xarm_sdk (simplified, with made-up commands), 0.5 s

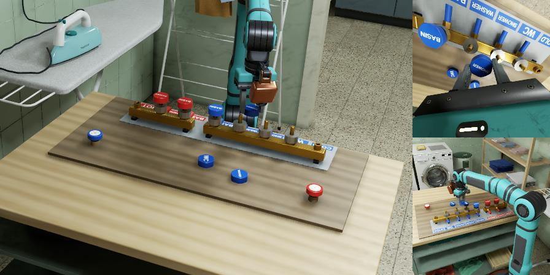R 568 281 146, 0 -1 -100, -68 73 -1, 46. Base. Camera 2171 1005 1004, -77 -42 -48, -50 86 6
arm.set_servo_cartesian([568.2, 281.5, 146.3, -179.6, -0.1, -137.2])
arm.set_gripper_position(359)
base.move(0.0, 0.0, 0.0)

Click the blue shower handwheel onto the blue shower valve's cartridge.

arm.set_servo_cartesian([546.2, 323.0, 142.2, -180.2, -0.3, -126.1])
arm.set_gripper_position(281)
base.move(-0.1, 0.1, 0.0)
